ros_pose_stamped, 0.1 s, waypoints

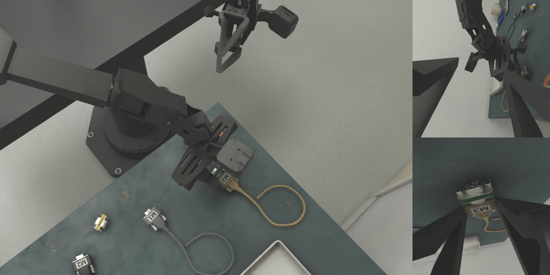R 544 -63 824, 51 16 -84, -23 97 4, 33. L 399 47 963, 54 -84 -1, -2 -1 -100, 52. Camera 654 -240 1501, -27 28 -92, 65 76 4
right_pose: {position: {x: 0.5436, y: -0.0631, z: 0.8239}, orientation: {x: -0.104, y: 0.954, z: 0.053, w: 0.275}}
right_gripper: {position: 0.0330}
left_pose: {position: {x: 0.3995, y: 0.0473, z: 0.9627}, orientation: {x: -0.207, y: 0.678, z: -0.679, w: 0.191}}
left_gripper: {position: 0.0519}

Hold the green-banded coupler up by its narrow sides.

right_pose: {position: {x: 0.5458, y: -0.0624, z: 0.8212}, orientation: {x: -0.104, y: 0.954, z: 0.053, w: 0.275}}
right_gripper: {position: 0.0288}
left_pose: {position: {x: 0.3998, y: 0.0467, z: 0.9626}, orientation: {x: -0.209, y: 0.680, z: -0.677, w: 0.189}}
